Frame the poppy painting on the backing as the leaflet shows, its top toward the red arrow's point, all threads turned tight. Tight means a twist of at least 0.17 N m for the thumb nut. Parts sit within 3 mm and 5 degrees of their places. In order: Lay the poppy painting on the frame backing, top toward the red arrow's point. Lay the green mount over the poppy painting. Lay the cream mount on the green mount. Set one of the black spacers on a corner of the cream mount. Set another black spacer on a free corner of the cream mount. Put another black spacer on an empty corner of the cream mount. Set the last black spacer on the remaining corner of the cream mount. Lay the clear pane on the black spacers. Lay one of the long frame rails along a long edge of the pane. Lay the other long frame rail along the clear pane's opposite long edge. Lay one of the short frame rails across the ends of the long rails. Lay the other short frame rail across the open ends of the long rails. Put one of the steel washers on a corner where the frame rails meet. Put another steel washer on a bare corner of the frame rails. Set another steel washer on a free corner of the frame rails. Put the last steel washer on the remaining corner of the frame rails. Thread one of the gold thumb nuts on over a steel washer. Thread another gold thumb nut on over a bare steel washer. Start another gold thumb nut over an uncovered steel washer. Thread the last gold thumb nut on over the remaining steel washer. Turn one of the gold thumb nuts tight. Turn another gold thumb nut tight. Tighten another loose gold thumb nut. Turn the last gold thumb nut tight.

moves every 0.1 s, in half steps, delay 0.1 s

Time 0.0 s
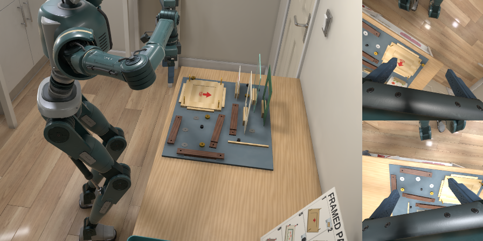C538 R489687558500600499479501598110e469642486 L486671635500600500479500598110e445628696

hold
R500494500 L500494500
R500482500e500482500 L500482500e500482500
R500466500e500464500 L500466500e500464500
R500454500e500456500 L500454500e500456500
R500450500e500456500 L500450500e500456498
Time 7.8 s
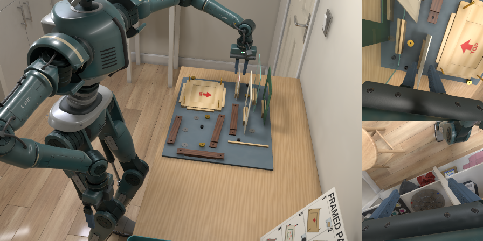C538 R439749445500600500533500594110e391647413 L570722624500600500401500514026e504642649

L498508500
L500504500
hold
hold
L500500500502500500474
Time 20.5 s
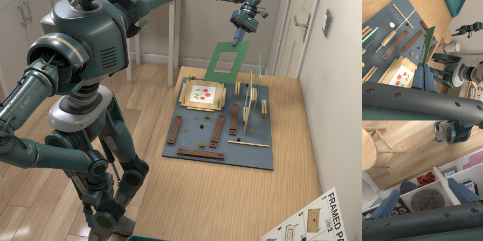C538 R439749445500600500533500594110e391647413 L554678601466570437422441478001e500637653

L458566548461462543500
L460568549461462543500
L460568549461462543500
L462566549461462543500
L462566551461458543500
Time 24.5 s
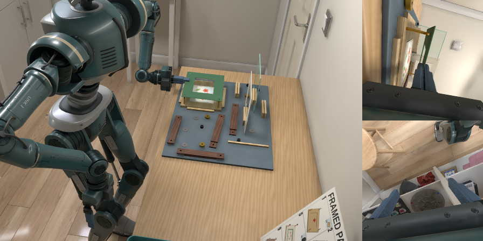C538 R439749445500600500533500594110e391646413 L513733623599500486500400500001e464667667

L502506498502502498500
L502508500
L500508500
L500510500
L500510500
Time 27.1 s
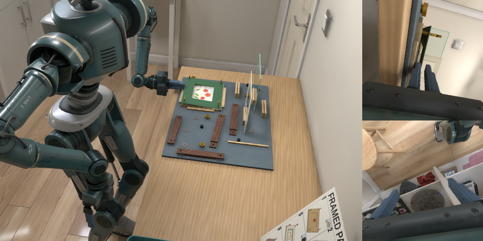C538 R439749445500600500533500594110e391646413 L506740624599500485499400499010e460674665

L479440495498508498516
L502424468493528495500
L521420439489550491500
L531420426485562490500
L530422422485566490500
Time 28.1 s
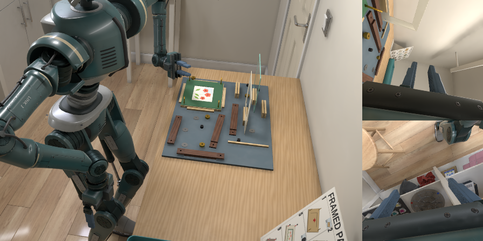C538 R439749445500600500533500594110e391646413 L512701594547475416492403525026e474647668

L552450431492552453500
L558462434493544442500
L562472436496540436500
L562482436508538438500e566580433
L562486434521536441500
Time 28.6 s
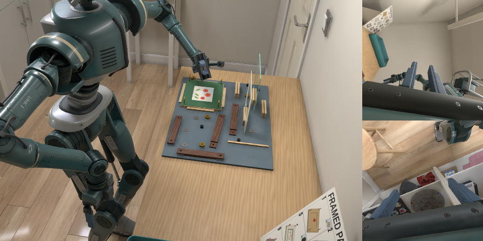C538 R439749445500600500533500594110e391646413 L526691577494461408464415539026e479669661

L563492427537532445500
L563500427552528449500
L564502431562524452500
L565506437571520455500
L559510458573520453500
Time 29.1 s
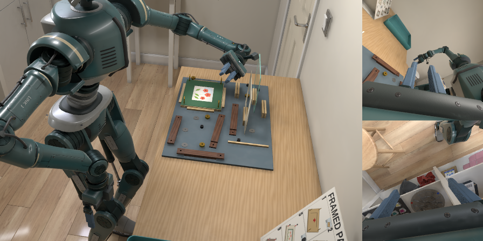C538 R439749445500600500533501594110e391646413 L544690558456510411435428524026e503671641

L556512483570520449500
L554512509568522445500
L552514528565526443500
L549516540563528444500
L548514544561528444500
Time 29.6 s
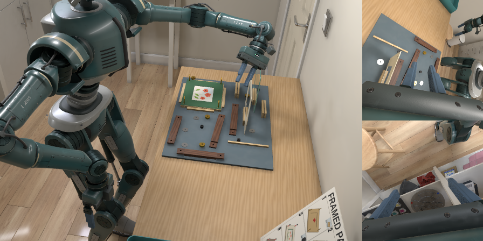C538 R439749445500600500533500594110e391646413 L562693557467584457407464503026e519651623

L546512545556526449500
L541512539547522456500e505470491
L528518527531514472500e502480498
L514524516513506488500e500500500
L505522507504500498500
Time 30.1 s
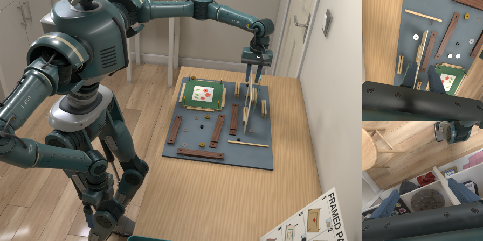C538 R439749445500600500533500594110e391647413 L571697566497600499401498514026e521645621

L502514502
L500508500500500500500
L500502500
hold
hold
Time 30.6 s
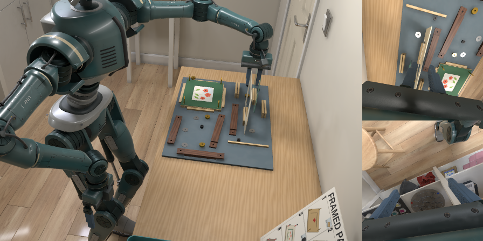C538 R439749445500600500533500594110e391646413 L572700567499600501401498514026e521646621

L500514498
L500528498
L500534500
L500532500
L500524500
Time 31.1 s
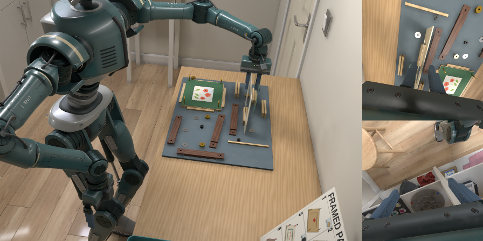C538 R439749445500600500533500594110e391646413 L572706567498600501401498514026e521648620

L500514500500500498474
L500506500
L500502500
hold
hold
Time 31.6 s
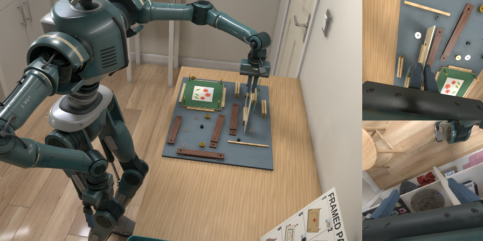C538 R439749445500600500533500594110e391646413 L572709567499600501401499514003e520650621

hold
L500496500
L500482500
L500464500
L498448500
L494436501500500502500
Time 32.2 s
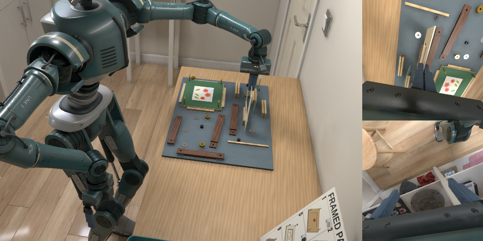C538 R439749445500600500533500594110e391646413 L572705567499600501401499514001e521648621

L488420502501500504500
L482408504499500506500
L470416504489502507500
L460430503475504507500
L444458505455508508500
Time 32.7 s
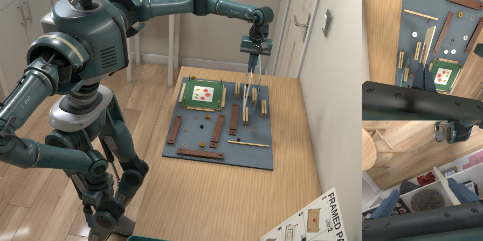C538 R439749445500600500533500594110e391646413 L568683567495600497401496515001e520640623

L432478507437508510500
L428494517427504515500
L433504529426500521500
L445512547430492533500
L456518564433486543500
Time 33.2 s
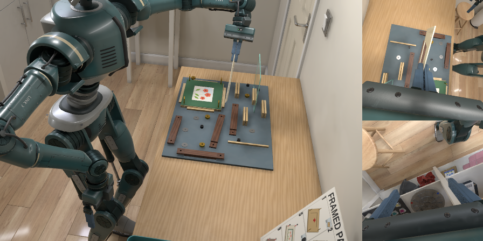C538 R439749445500600500533500594110e391646413 L550678571484581444402495521001e503647649

L467522575437482546500
L472522580442480548500
L474522584440480552500
L476520584440482550500
L479520587440482550500
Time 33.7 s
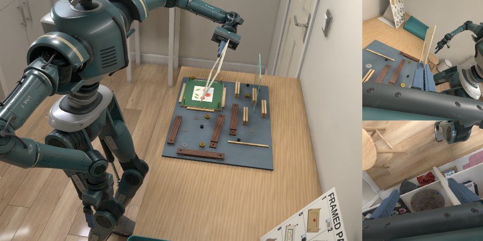C538 R439749445500600500533500594110e391646413 L540683592473525407408464517001e485649663

L479520589442482548500
L479520589442482548500e501530494
L481520585444482547500e505536491
L488514562458488534500e501532492
L490512535474494519500e497526494
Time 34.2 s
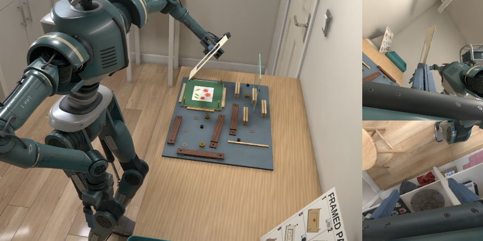C538 R439749445500600500533500594110e391646413 L534689616495462407427438529001e483657663

L495506523482496514500
L495506523484496514500
L495508523484496514500e482524500
L495508525484496514500e468536504
L494508529482492516500e463534507
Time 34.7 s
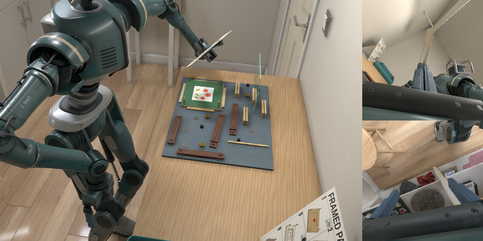C538 R439749445500600500533500594110e391646413 L532691625507445417435434538001e481663662

L492514531485474524500e462500517
L491518525490456530500
L495510491515448520500
L501502445545450508500
L506496421563456500500
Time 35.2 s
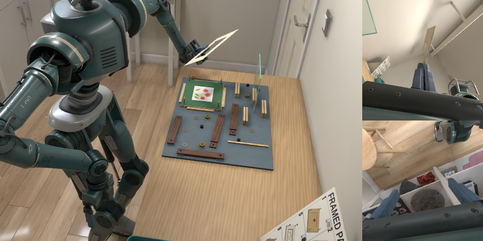C538 R439749445500600500533500594110e391646413 L530694629542445428439424523001e473658667

L503500415564460500500
L487520425555462507500
L468544441538462517500
L457564475505472526500
L449576510473484528500
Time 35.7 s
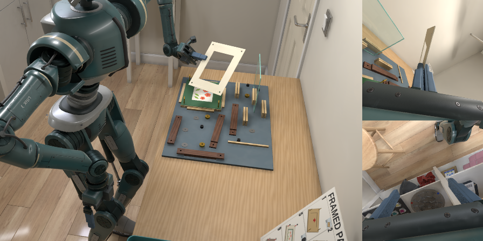C538 R439749445500600500533500594110e391646413 L528699609573487433449425459001e477635667

L445580529455488528500
L446578535449492529500
L450576537449492527500
L458570534455488524500
L479552529469472524500
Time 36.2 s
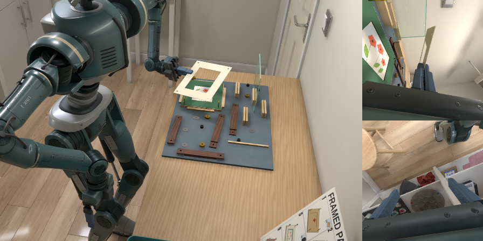C538 R439749445500600500533500594110e391646413 L514720616584486447476404488001e470656669

L499534524483456524500
L510522519493456521500
L510516515498466516500
L507516509499478510500
L504514503501488506500
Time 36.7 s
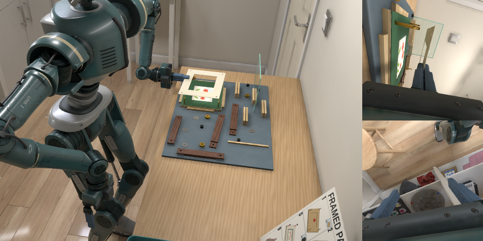C538 R439749445500600500533500594110e391646413 L512729622598497480497400500001e465665668

L502512500
L500510498
L500508500
hold
hold
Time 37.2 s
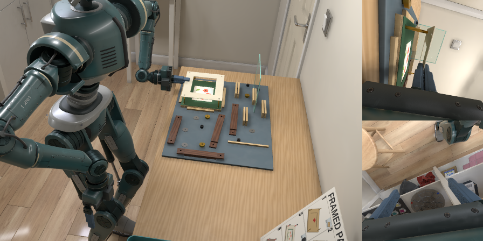C538 R439749445500600500533500594110e391646413 L513733623599500485500400500001e464667667

hold
L500500500
L500504502
L500508502
L500510500
L500510500
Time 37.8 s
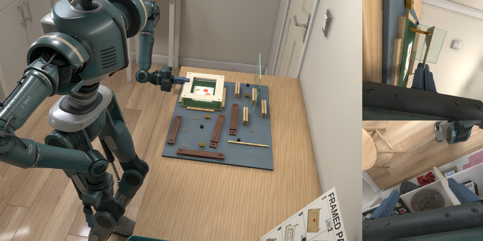C538 R439749445500600500533500594110e391646413 L513734623599500485500400500001e464668667

L500510500
L500510500
L500512500
L500510500
L500508498
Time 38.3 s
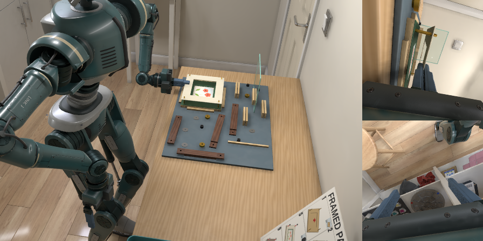C538 R439749445500600500533500594110e391646413 L513737623599500485500400500001e463671666

L500508500
L500508502
L500508502
L500508500
L500508500
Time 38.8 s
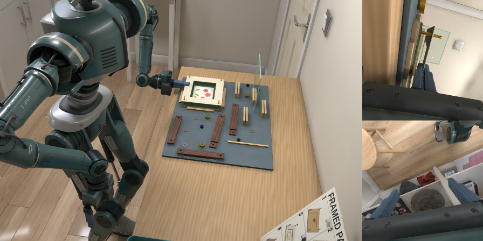C538 R439749445500600500533500594110e391646413 L513739623599500485500400500001e462672665

L500506500
hold
hold
L500498500500500500510
L498498500500500500509
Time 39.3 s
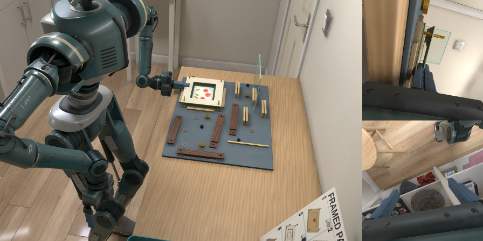C538 R439749445500600500533500594110e391646413 L513740623599500485500400500001e461674665

L484498502
L466500504
L454500506
L452494506
L462468503500502498500
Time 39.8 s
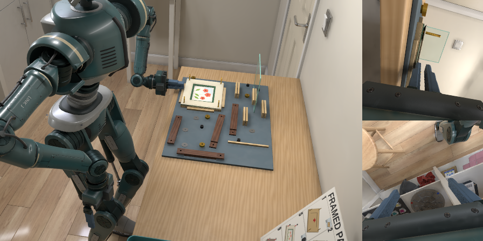C538 R439749445500600500533500594110e391646413 L505740624599500485500400500010e460673665

L479440495501508496517
L502424468508530487500
L522420439513552478500
L533420425515562472500
L534422419514568470500
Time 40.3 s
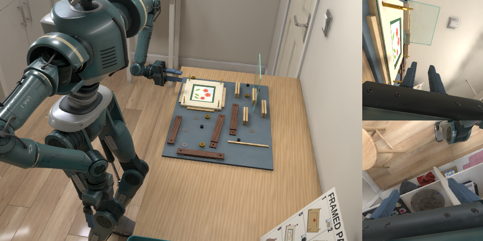C538 R439749445500600500533500594110e391646413 L504722615590491458487401495027e465661669

L532426419516568470500
L530430418516568470500
L527440414516568468500
L529452410516566466500
L528472406514560466500
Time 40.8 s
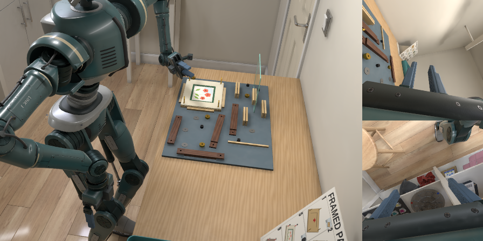C538 R439749445500600500533500594110e391646413 L513703592541481411456410499027e474646669

L526492404512554468500
L528510402512544466500
L528524404510536468500e531602458
L524532404512536470500
L522536404516538468500
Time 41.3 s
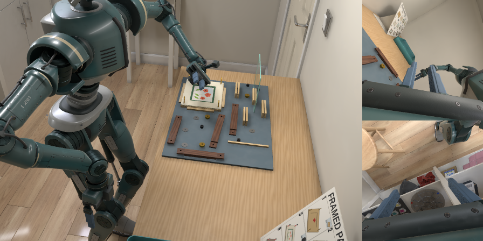C538 R439749445500600500533500594110e391646413 L521706563489489401431429516027e481671659

L516538407530542468500
L511538408546550468500
L508534420556552467500
L506532433564550466500
L504534451568544463500
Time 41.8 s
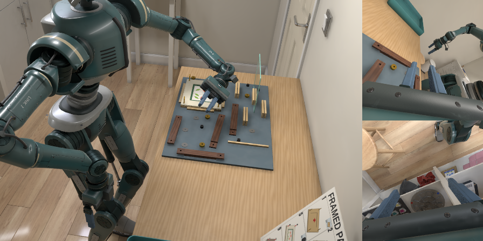C538 R439749445500600500533501594110e391646413 L524715542452530418422442524027e500676641

L504536465569538459500
L498540488568526451500
L495542509563518442500
L493544527559510438500
L493544537553506437500
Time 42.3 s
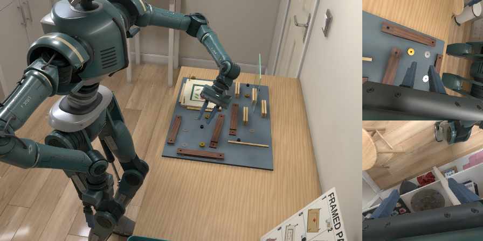C538 R439749445500600500533500594110e391646413 L524726537464589471407468516027e517664623

L497538541540504449500
L503534542527502462500
L509536551517500478500e498494512
L511536559509500491500
L510528551
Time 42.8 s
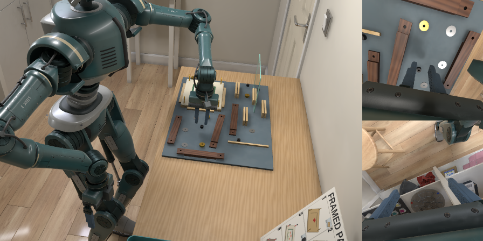C538 R439749445500600500533500594110e391646413 L524736550500600499401500514027e519659620

L506520533
L504514516500500500500
L503512506
hold
hold
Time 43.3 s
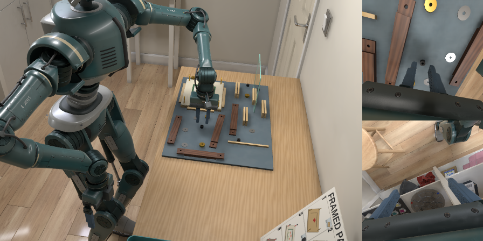C538 R439749445500600500533500594110e391646413 L525741556500600500401500514027e517660626

hold
L500514500
L500526500
L500526498
L500520498
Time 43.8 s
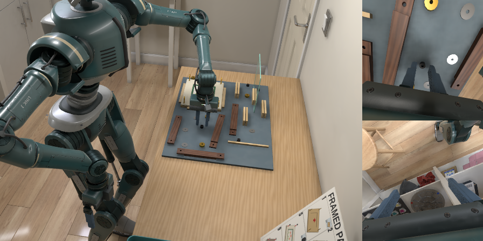C538 R439749445500600500533500594110e391646413 L525745556500600500401500514027e516662625

L498514500
L500508500
hold
L500502500
L500500500500500498473
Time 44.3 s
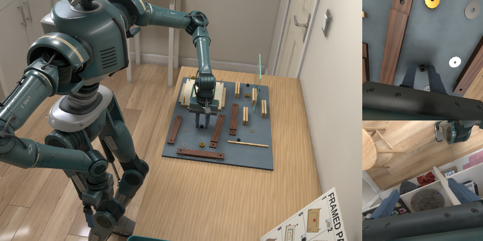C538 R439749445500600500533500594110e391646413 L525747556500600500401500514027e516663624

L500500500
L500500500500500500500
hold
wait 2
L500498500
L497484506
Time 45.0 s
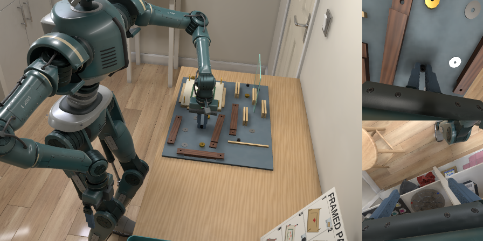C538 R439749445500600500533500594110e391646413 L525747556500600500401500514013e516663624

L492468515
L481462541
L468464565
L462462579
L460462584
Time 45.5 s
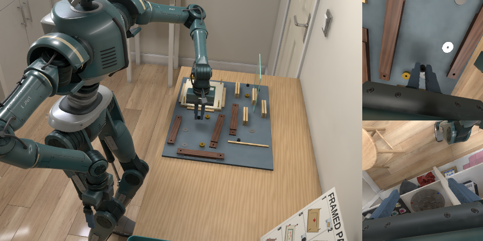C538 R439749445500600500533500594110e391646413 L521740564501600500401501514013e513658634

L458462584
L458462584
L461466577
L468474565
L479488543
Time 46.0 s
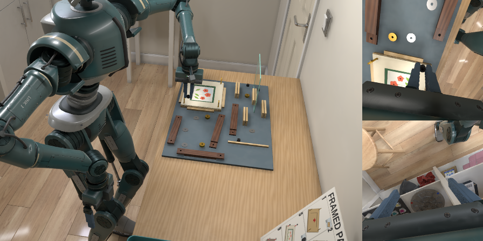C538 R439749445500600500533500594110e391646413 L509728589501600500401501514013e491648659

L489502524
L495510511
L498510502
L500506500
hold
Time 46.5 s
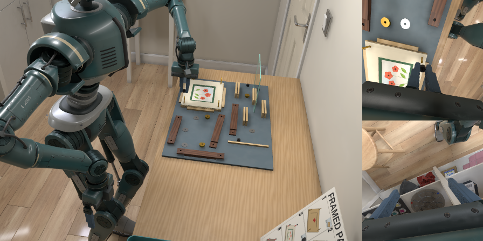C538 R439749445500600500533500594110e391646413 L507729594500600500401500514013e489648661

hold
L500502500
L502506500498500500500
L502508500496500501500
L502510500494500501500
L502510500494498501500
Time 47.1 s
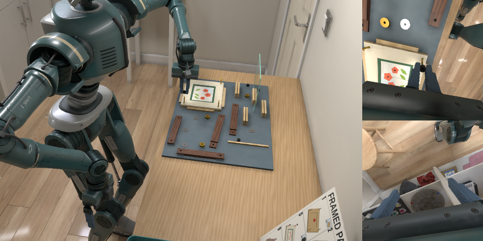C538 R439749445500600500533500594110e391646413 L507730594500600499401500514013e488648662

L502510500
L500510500498500500500
L500510498
L500510500
L500512500
